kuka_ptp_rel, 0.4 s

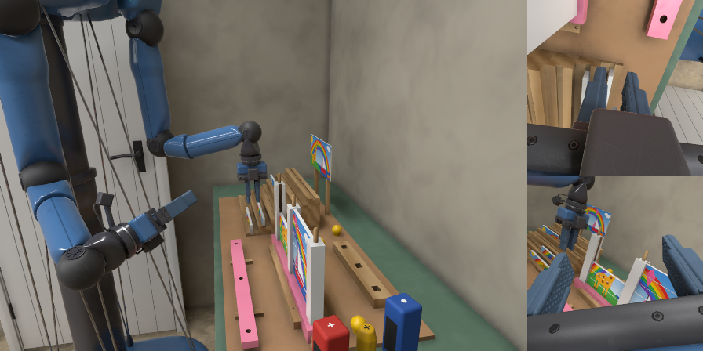R joints 33 -10 89 99 -106 52, 383 -159 309, 32 93 19, 79 -37 49, 94. L joints 5 -5 108 1 -103 -68, 407 240 177, 1 -1 -100, -89 -45 0, 20. Torso joints 842. Base. Camera 785 -752 581, -31 91 -29, 95 31 -3

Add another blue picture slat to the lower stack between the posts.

R: PTP_REL {A1 -0.14, A2 0.05, A3 -0.06, A4 -0.02, A5 0.15, A6 -0.01}
L: PTP_REL {A1 16.41, A2 0.56, A3 -9.17, A4 0.07, A5 8.49, A6 -16.44}
